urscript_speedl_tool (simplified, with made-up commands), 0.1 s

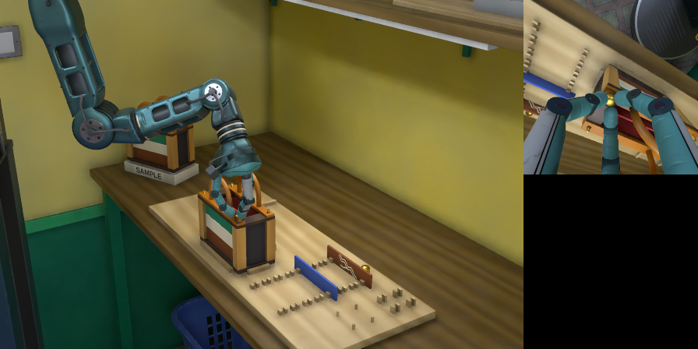R -54 640 1313, 1 100 0, -51 0 86, 12, tips 0 -13 152, 13 7 152, -13 7 152. Base. Camera 813, 0 39 92, 100 1 0

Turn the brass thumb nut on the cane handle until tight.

speedl(in_tool([0.002, 0.000, -0.024, -0.02, -0.02, 1.84]), a=5)
rq_move(232)
set_thumb([0.000, 0.000, 0.000])
set_index([0.000, 0.000, 0.000])
set_middle([0.000, 0.000, 0.000])
set_base([0.000, 0.000, 0.00])
